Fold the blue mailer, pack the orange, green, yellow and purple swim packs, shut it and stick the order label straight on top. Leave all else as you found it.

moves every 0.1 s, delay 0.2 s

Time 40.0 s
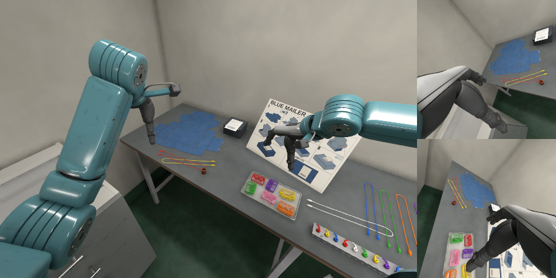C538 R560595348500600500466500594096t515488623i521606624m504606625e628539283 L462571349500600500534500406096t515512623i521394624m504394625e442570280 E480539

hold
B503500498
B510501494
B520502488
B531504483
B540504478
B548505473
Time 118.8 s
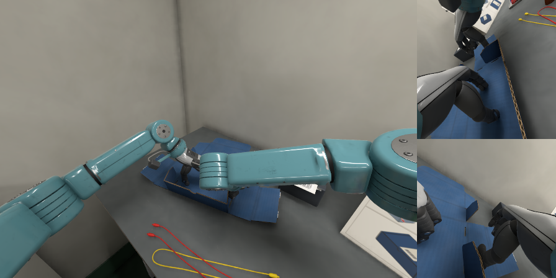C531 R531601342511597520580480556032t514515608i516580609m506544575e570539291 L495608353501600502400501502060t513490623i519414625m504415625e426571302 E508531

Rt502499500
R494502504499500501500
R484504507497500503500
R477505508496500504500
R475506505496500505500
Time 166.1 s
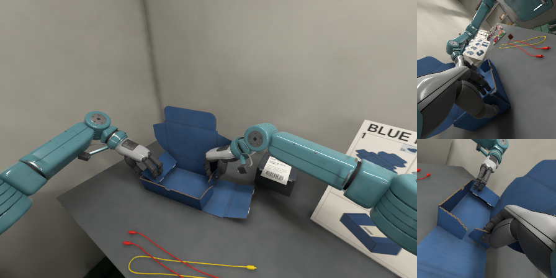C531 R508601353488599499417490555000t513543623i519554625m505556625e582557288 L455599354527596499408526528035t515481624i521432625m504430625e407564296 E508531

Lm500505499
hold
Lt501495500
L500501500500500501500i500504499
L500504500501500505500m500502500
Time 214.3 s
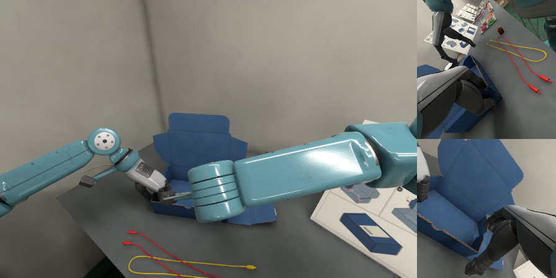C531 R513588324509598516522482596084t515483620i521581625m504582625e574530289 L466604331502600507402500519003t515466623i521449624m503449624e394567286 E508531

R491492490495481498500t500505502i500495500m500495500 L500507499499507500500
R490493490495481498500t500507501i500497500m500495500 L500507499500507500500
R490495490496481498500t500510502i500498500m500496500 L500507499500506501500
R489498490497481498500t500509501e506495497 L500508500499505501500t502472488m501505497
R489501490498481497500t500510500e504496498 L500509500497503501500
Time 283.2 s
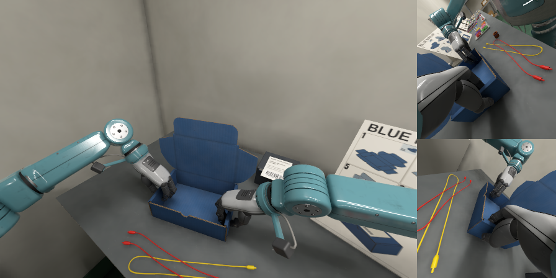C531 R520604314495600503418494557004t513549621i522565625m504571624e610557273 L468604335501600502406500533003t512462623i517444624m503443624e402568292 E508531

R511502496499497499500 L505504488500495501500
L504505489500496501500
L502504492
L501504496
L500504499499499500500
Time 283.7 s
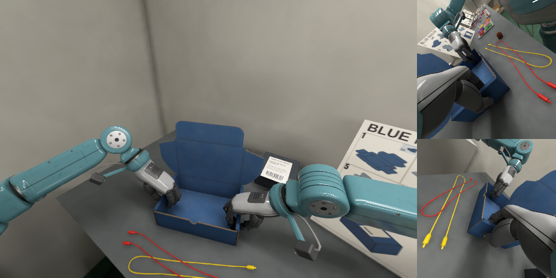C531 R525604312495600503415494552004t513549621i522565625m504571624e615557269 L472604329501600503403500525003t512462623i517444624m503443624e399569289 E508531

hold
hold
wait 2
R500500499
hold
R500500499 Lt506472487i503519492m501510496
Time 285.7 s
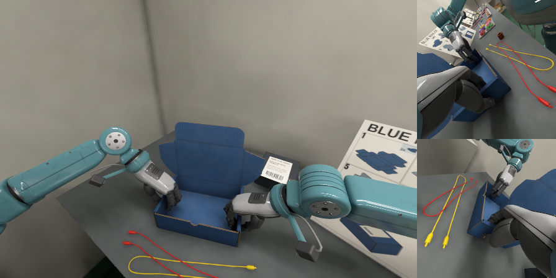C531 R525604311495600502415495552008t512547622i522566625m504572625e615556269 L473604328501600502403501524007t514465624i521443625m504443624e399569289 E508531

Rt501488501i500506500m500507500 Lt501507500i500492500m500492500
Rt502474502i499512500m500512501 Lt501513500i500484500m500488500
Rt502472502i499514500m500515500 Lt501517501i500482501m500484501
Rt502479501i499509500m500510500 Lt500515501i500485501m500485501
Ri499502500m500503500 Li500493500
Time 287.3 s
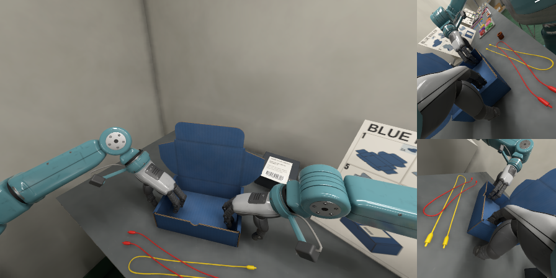C531 R525604311495600502414495552052t515514624i521580626m504581625e615556269 L473604328501600502403500524052t515487625i521420625m504420625e399569289 E508531

R500467500 L499470499
R500461500 L500463500
R504464499 L498465498500498500500
R518472496499503498500 L490474494499493500500
R531478494498505497500 L482484489499487500500
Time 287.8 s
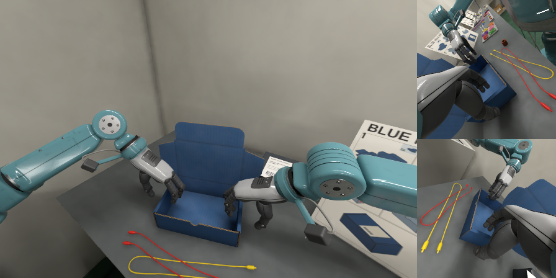C531 R525591311495600503415494552052t515514624i521580626m504581625e615551270 L472591328500600502403500524052t515487625i521420625m504420625e399565291 E508531

R537481493498506497500e520486477 L478487486499484500500
R533484493498505497500e518487478 L477488486498484500500
R519492496 L478488487498484500500
R506498499 L481490488498486501500
L488494493
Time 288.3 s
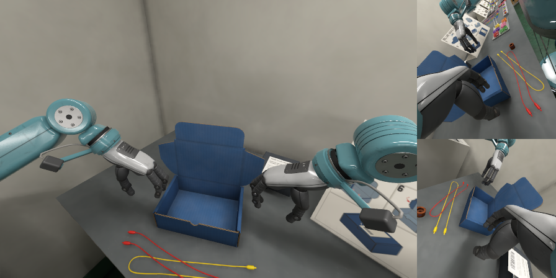C531 R540580308500600500419499558052t515514624i521580626m504581625e623544261 L462583322500600500400500500052t515487625i521420625m504420625e389560283 E508531

R500500500 L496498498499498500500
hold
hold
hold
hold
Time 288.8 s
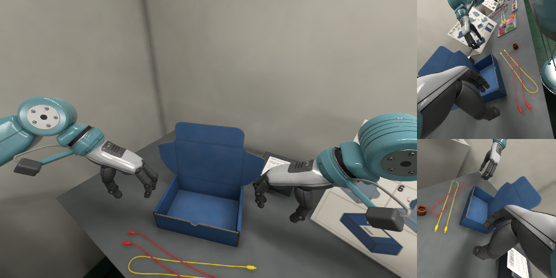C531 R541580308500600500419500558052t515514624i521580626m504581625e623543260 L458580319500600498401499490052t515487625i521420625m504420625e384558278 E508531

hold
R500499501
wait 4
R500496499e499502500 L500495500e500497499
R500489499501500500500e497501499 L500489499e502494498
R500482499e496496497 L500482499501500500500e504490497
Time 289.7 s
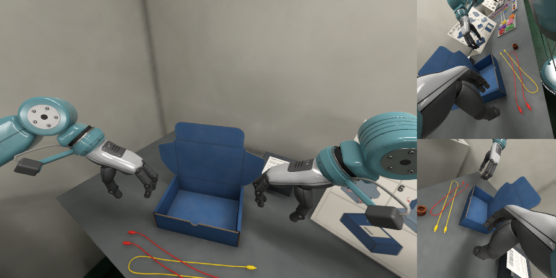C531 R541580308500600500419500558052t515514624i521580626m504581625e623543260 L458580319500600498400499490052t515487625i521420625m504420625e384558278 E508531

R500477499e495490497 L500477499e505486497
R500473499e494487498 L499473500e506484499
R500474500e494486498 L500474500e507484500
R500477500e495485497 L500477500e506484498
R500479500e495484496 L500479500e505482497
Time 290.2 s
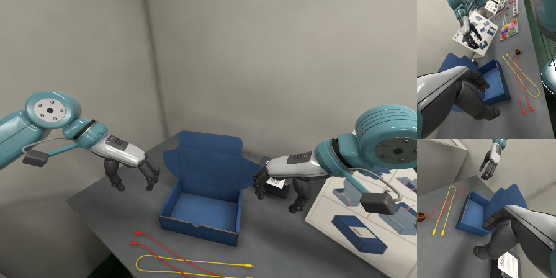C531 R542578312500600501419500558052t515514624i521580626m504581625e622550264 L459578324500600499400500490052t515487625i521420625m504420625e387561282 E508531

R500477500e495483496 L500478500e505481497
R500477500e495483497 L500477500e505481497
R500480500e495484497 L500479500e504481497
R500481500e495484497 L500480500e504482497
R500480501e495483497 L500480500e504482497
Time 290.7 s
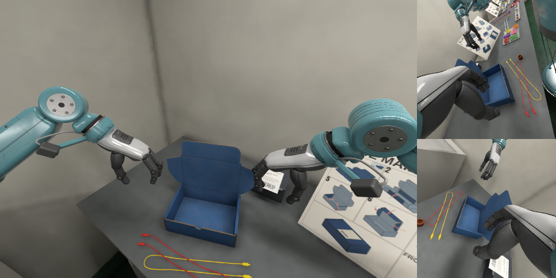C531 R542578317500600501419500558052t515514624i521580626m504581625e620553267 L460579329500600499400500490052t515487625i521420625m504420625e390564286 E508531

R500479500e495483497 L500480500e504482497
R500479500e495484497 L500480500e505482498
R500480500e495484497 L500480501e505482498
R500479501e495485498 L500479501e505481498
R500481501e494486498 L501480500e505482498
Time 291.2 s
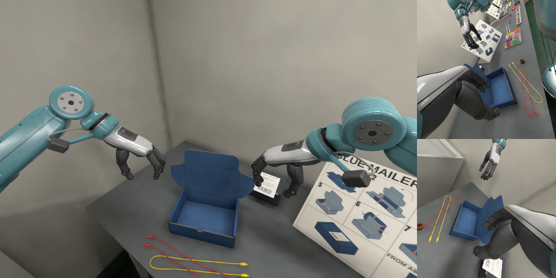C531 R543579322500600501419500558052t515514624i521580626m504581625e618556270 L460579333500600499401499490052t515487625i521420625m504420625e393566289 E508531

R500484500e494487497 L500483501e505484497
R500489500e495491497 L500489501e505488497
R500494501e496498499 L500495500499500500500e504495499
R500499501499500500500e497502501
Re499502501
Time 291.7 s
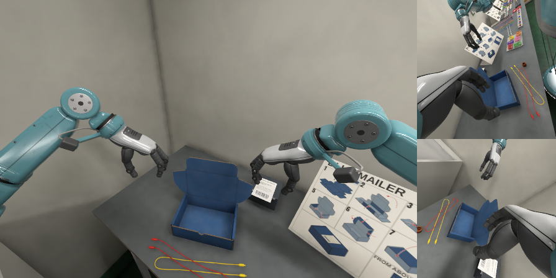C531 R543581326500600501419500558052t515514624i521580626m504581625e616560272 L461582338500600499400500490052t515487625i521420625m504420625e397568292 E508531

hold
hold
L500499500
B499501502
B494503512
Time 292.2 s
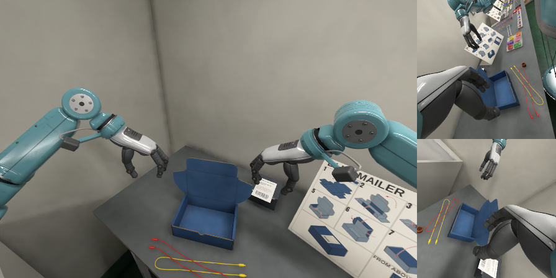C531 R543581326500600500419500558052t515514624i521580626m504581625e615561273 L461582337500600498401499490052t515487625i521420625m504420625e397568292 E508531

B486507528
B477511545
B471513557
B467514563
B467515564
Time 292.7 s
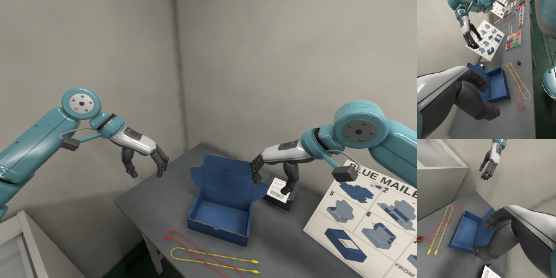C531 R543581326500600500419500558052t515514624i521580626m504581625e618561271 L461582337499600498401499490052t515487625i521420625m504420625e400568295 E508531

B469514560
B475511550
B482508535
B491504518
B497504510
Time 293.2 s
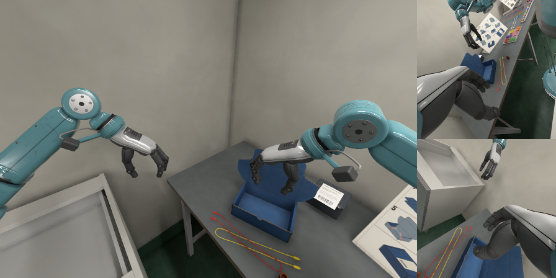C531 R544581326500600500419500558052t515514624i521580626m504581625e618561272 L461582338500600498401500490052t515487625i521420625m504420625e399568295 E508531

B496509518
B491517535
B486525550
B483530560
B482532563
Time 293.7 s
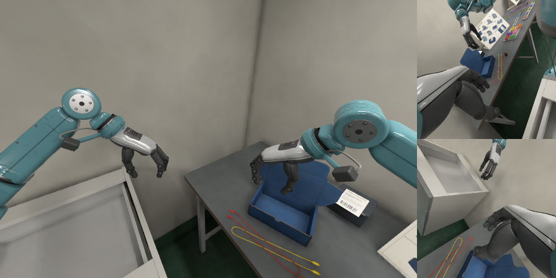C531 R543581326500600500419500558052t515514624i521580626m504581625e618561270 L461582337499600498401499490052t515487625i521420625m504420625e399568294 E508531

B483530560
B486525552
B490518538
B494510521
hold
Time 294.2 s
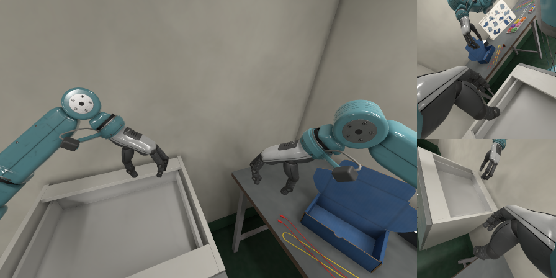C531 R544581326500600500419500558052t515514624i521580626m504581625e618561271 L461582338500600498401500490052t515487625i521420625m504420625e400568294 E508531

hold
hold
hold
hold
hold
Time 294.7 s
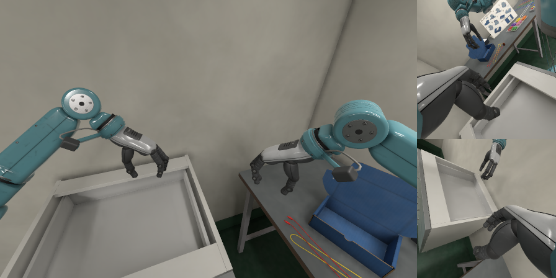C531 R543581326500600500419500558052t515514624i521580626m504581625e615561272 L461582338500600498401499490052t515487625i521420625m504420625e397568292 E508531

hold
E499500
E485503
E460508
E428515
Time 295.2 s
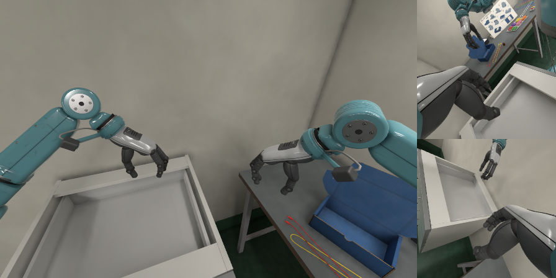C531 R543581326500600500419500558052t515514624i521580626m504581625e615561273 L460582337500600498401499490052t515487625i521420625m504420625e397568291 E507531

E397521
E372526
E355529
E349530
E354530
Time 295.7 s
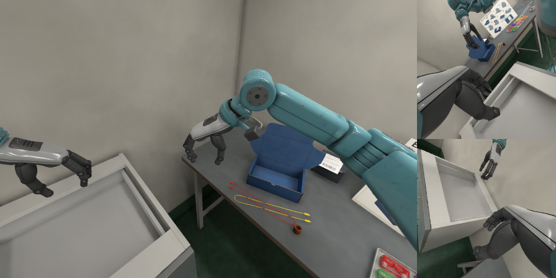C537 R493579334500600500401500514052t515514624i521580626m504581625e582558320 L415580306501600498417499445052t515487625i521420625m504420625e380566236 E480537

E369527
E394522
E426515
hold
hold
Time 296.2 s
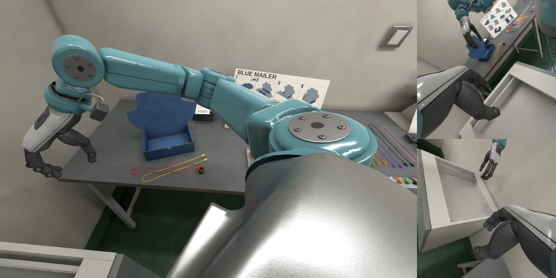C545 R426576302500600500417500445052t515514624i521580626m504581625e502555351 L386577229502600499474499403052t515487625i521420625m504420625e406563153 E439545

hold
hold
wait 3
Re498503498
Re495516493
Re492526488
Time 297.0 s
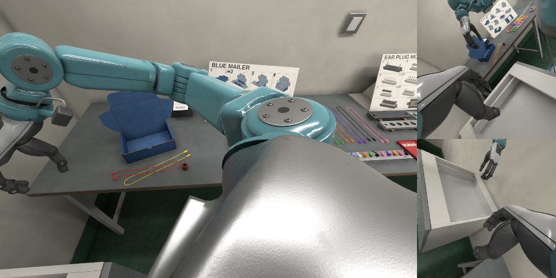C546 R420576295500600500422500437052t515514624i521580626m504581625e490555350 L387576218502600499483499401052t515487625i521420625m504420625e414562144 E433547

Re490529484
Re490529481
Re489528479
Re488527477
Re489523477
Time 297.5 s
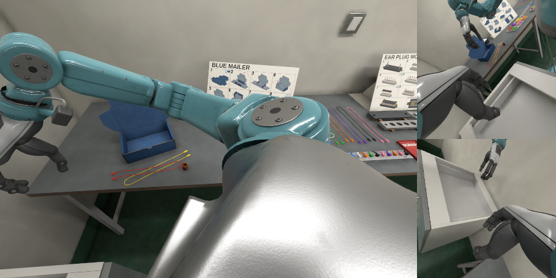C546 R420576295500600500422500437052t515514624i521580626m504581625e487567344 L387576218502600499483499401052t515487625i521420625m504420625e414562144 E433547

hold
hold
hold
hold
R511501519501503501500e518496518
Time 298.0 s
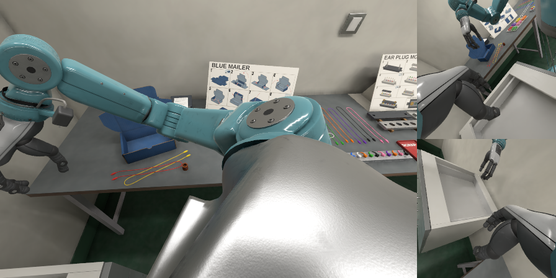C546 R419576295500600500422500437052t515514624i521580626m504581625e483576336 L387576218502600499483499401052t515487625i521420625m504420625e414562145 E433547

R522502537502506501500e535496529
R529503547502507501500
R529503546502507501500
R527503545503508501500
R527503545503507501500
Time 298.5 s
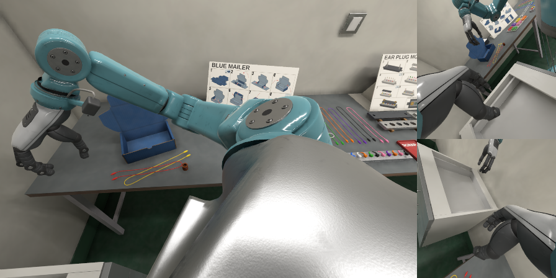C546 R427576307499600502418500442052t515514624i521580626m504581625e494575344 L387576218502600499483500401052t515487625i521420625m504420625e414562144 E433547

R527503546503507501500
R527503546503507501500
R527503546503508501500
R528503545503508501500e543493506
R529504544503507501500
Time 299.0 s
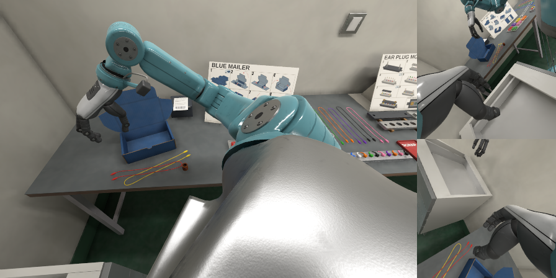C546 R441578331497600507411500454052t515514624i521580626m504581625e518573353 L387576218502600499483500401052t515487625i521420625m504420625e414562144 E433547

R529505542503507501500
R531508536503506501500e537500495
R534511529503505500500e532511489
R538517520502505500500e529523482
R542521512502504500500e528531475
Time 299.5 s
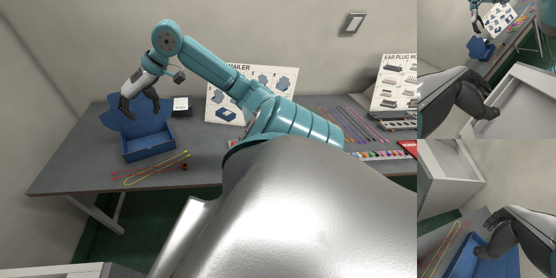C546 R456580354495599512406500466052t515514624i521580626m504581625e540571354 L387576218502600499483500401052t515487625i521420625m504420625e414562144 E433547

R545524506503503500500
R547525503503503500500
R548527501502503499500
R547527500502503499500
R547527500502503499500
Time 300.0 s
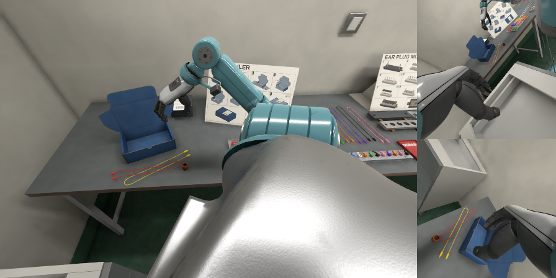C546 R479590360494598517404499472052t515514624i521580626m504581625e555586340 L387576218502600499483500401052t515487625i521420625m504420625e414562144 E433547

R547527499502502500500
R547527499502502500500
R547527500502503500500
R547527501502503499500
R546526500503502499500
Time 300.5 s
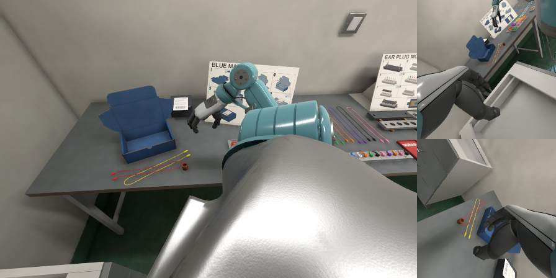C546 R503604361494598521403499476052t515514624i521580626m504581625e568596317 L387576218502600499483500401052t515487625i521420625m504420625e414562144 E433547

R545526500503502500500
R542527500502503500500
R536530501501502500500e502503473
R529532501501501500500
R519534500501501500500
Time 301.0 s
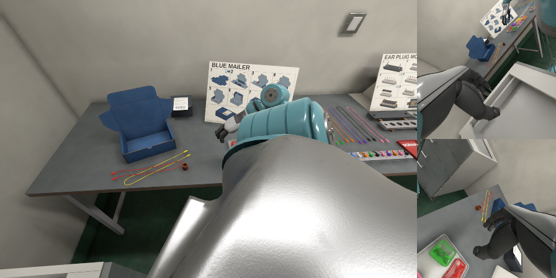C546 R527618361495596526402500481052t515514624i521580626m504581625e575598297 L387576218502600499483500401052t515487625i521420625m504420625e414562145 E433547

R511533500
R504521500
R501508500
hold
hold
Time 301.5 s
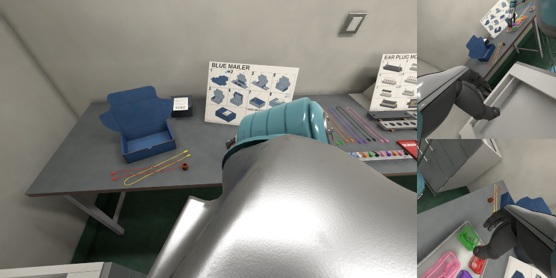C546 R536634361495596527402499482052t515514624i521580626m504581625e574600289 L387576218502600499483499401052t515487625i521420625m504420625e414562144 E433547

hold
R501512500500501499500
R501523500
R501525500500501500500
R501519500
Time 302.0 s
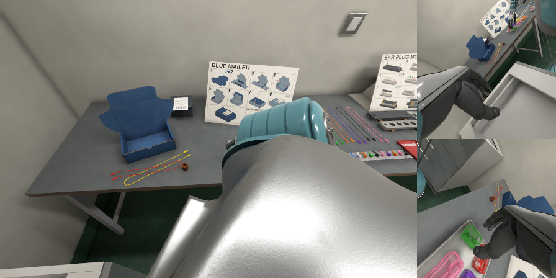C546 R537636361496596527402500482052t515514624i521580626m504581625e574601288 L387576218502600499483499401052t515487625i521420625m504420625e414562144 E433547

R500511500
hold
hold
hold
R500501500t500505500i501495500m500495500
R500500500
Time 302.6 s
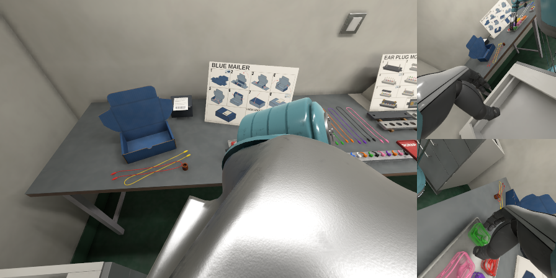C546 R537644361495596527401500483052t515514624i521580625m504581625e572602287 L387576218502600499483500401052t515487625i521420625m504420625e414562145 E433547

Rm500495500
Rt500503500i500495500m500495500
Rt500503500i500495500m500495500
Rt500503500i500495500m500495500
Rt500499500i500498500m499500500
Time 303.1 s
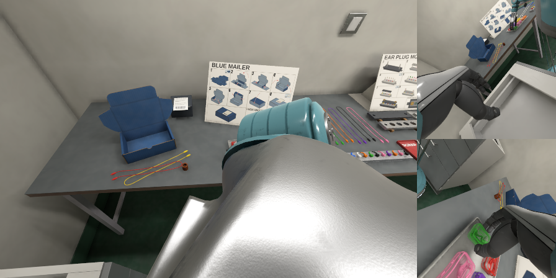C546 R537644361496596527401500483040t515519624i521574625m504574625e572602287 L387576218502600499483499401052t515487625i521420625m504420625e414562144 E433547

Rt501505499i500497499m500499499
Rt501512498i499494498m500498499
R497491502t501517497i499491498m500495499
R491474506500499500500t501515497e501499510
R482465510500498500500t501515497i500490498m500494498
R473466514500497500500m500494498
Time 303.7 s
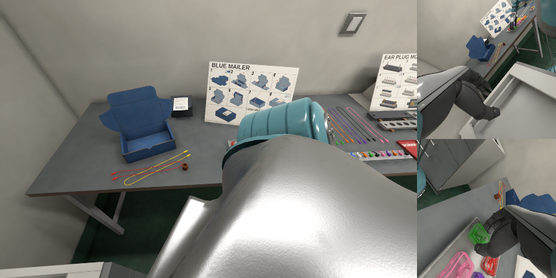C546 R536642362496596527401500483037t515520624i521572625m504572625e572602287 L387576218502600499483499401052t515487625i521420625m504420625e414562144 E433547

R466473518500497501500
R461479521500496501500
R457484523500496500500
R455488524500496500500
R454492524500497500500e476499539
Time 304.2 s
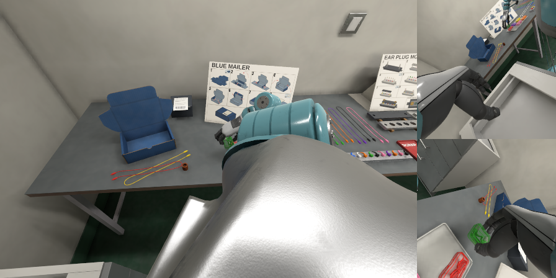C546 R522627369494596527402500478036t515521624i521572625m504572625e570601302 L387576218502600499483499401052t515487625i521420625m504420625e414562144 E433547

R453494524501497501500e473498537
R453496525501497501500e472495536
R453497525500496500500e470492535
R453498524500496500500
R453498524501497501500
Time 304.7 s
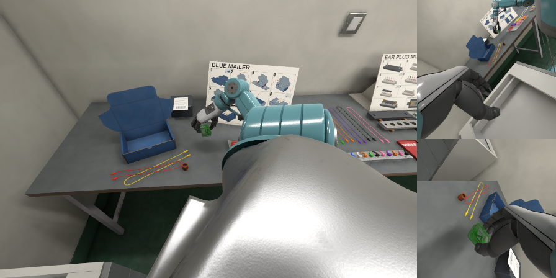C546 R498623382493596526404500472036t515521624i521572625m504572625e558599323 L387576218502600499483499401052t515487625i521420625m504420625e414562144 E433547

R452499521501497501500
R452499517500497501500
R451500510500497500500
R450501503501497500500
R449502495501498501500
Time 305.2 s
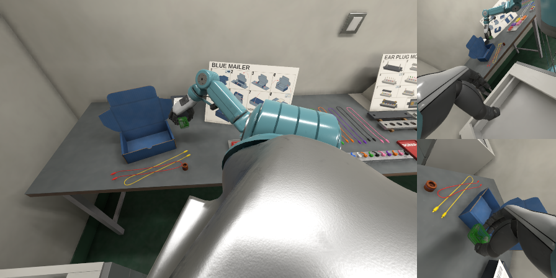C546 R473622394491596526406500466036t515521624i521572625m504572625e540593339 L387576218502600499483499401052t515487625i521420625m504420625e414562144 E433547

R448504489500498501500
R448504486500498501500
R449504485e461500495
R452506485500499501500e462500493
R456509486500498501500
